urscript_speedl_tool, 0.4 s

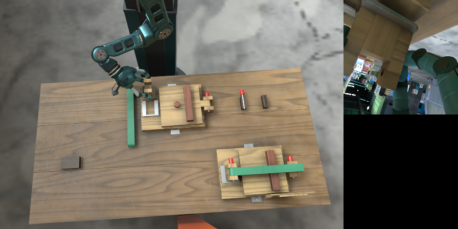R -119 1137 512, 70 71 13, -13 -5 99, 41, tips 0 -70 153, 7 4 151, -7 4 151. Base. Camera 1221, -1 95 30, 100 1 0

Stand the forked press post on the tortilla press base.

speedl(in_tool([0.015, -0.017, 0.020, 0.00, -0.01, 0.04]), a=5)
rq_move(210)
set_thumb([0.000, 0.000, 0.000])
set_index([0.000, 0.000, 0.000])
set_middle([0.000, 0.000, 0.000])
set_base([0.000, 0.000, 0.000])
